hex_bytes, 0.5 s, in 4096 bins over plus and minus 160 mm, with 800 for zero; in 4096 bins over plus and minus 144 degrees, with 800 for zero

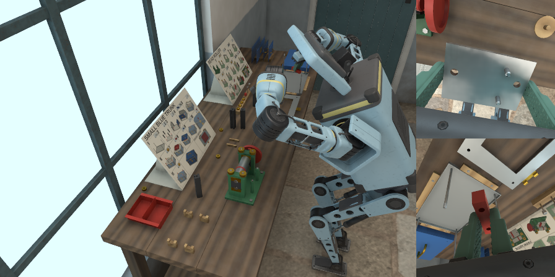R 429 876 1682, -20 92 35, -87 0 -50, 13. L 222 862 1218, 0 100 1, 38 -1 92, 99. Base. Camera 1083, -4 62 78, 100 7 0

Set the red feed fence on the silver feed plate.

800800800800800800FF78008008008008008003377FEC40801
